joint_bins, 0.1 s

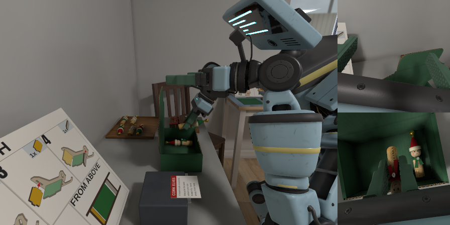R joints 124 2 -82 102 -123 98 88, 506 82 124, 55 6 -83, 12 -99 0, 18. L joints 72 35 7 142 -132 82 17, 509 263 330, 93 -36 -7, -37 -93 -6, 110. Torso joints 300. Base. Camera 479 718 396, 14 -93 -33, -99 -14 -2

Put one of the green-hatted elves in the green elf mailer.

124 128 126 117 128 121 119 34 128 128 128 128 128 128 128 255 128 128 128 128
